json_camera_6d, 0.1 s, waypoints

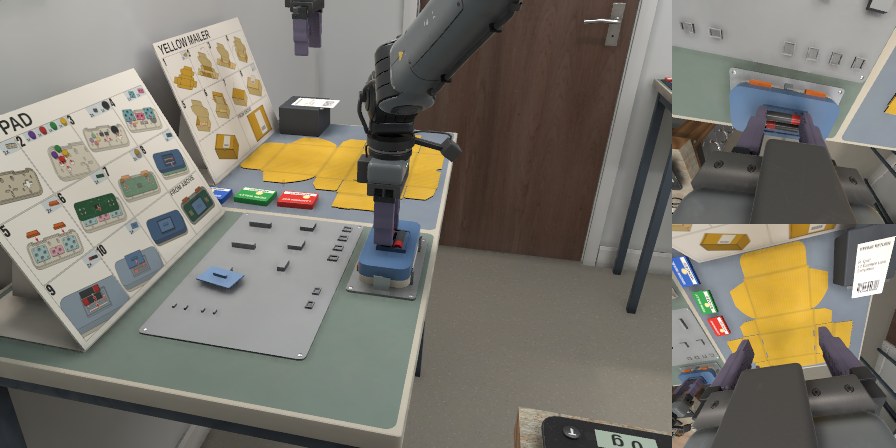R -60 -387 1241, 0 89 45, 24 -44 87, 94. L 79 7 893, 0 89 45, 24 -43 87, 48. Base. Camera 470, 0 -89 -45
{"right": {"position": [-0.060, -0.387, 1.241], "rotation": [-0.972, -0.109, 0.209, 0.236, -0.436, 0.868], "gripper": 0.094}, "left": {"position": [0.079, 0.007, 0.893], "rotation": [-0.971, -0.111, 0.214, 0.241, -0.432, 0.869], "gripper": 0.048}, "base": [0.000, 0.000, 0.000]}

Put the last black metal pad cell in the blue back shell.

{"right": {"position": [-0.060, -0.386, 1.241], "rotation": [-0.972, -0.108, 0.210, 0.236, -0.436, 0.868], "gripper": 0.094}, "left": {"position": [0.079, 0.012, 0.896], "rotation": [-0.974, -0.103, 0.202, 0.226, -0.433, 0.872], "gripper": 0.042}, "base": [0.000, 0.000, 0.000]}
